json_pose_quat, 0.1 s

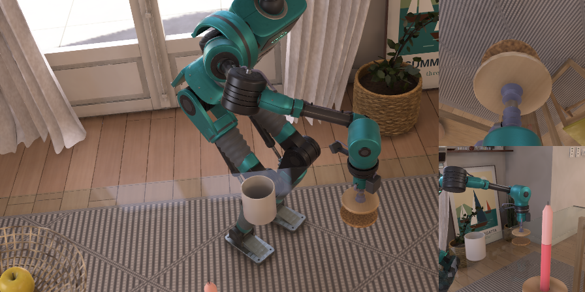R 589 -278 53, 0 0 -100, 0 100 0, 0. Camera 1116 -1165 1143, -56 50 -66, 73 68 -11
{"arm": {"position": [0.589, -0.278, 0.053], "rotation": [0.001, 0.000, -1.000, -0.001], "gripper": 0.000}}

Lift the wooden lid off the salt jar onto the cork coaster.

{"arm": {"position": [0.588, -0.279, 0.048], "rotation": [0.000, 0.000, -1.000, 0.000]}}
